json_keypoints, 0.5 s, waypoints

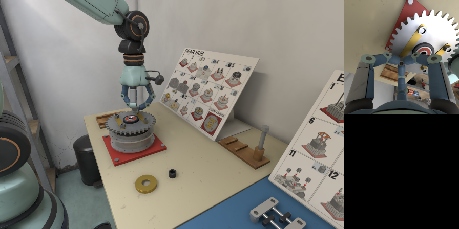R 311 43 101, 0 1 -100, -100 5 0, 9, tips 0 -13 132, 10 6 132, -11 6 132. Base. Camera 108 -483 345, 49 76 -42, 84 -54 1
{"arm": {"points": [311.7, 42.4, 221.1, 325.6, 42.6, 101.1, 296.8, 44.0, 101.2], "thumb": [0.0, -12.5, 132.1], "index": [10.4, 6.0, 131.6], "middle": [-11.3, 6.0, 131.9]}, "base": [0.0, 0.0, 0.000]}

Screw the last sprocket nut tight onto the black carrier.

{"arm": {"points": [311.6, 42.4, 212.0, 321.1, 42.8, 92.0, 301.1, 43.6, 92.1], "thumb": [0.0, -10.1, 130.8], "index": [5.4, 3.6, 128.5], "middle": [-7.1, 4.0, 129.6]}, "base": [0.2, -0.1, 0.000]}
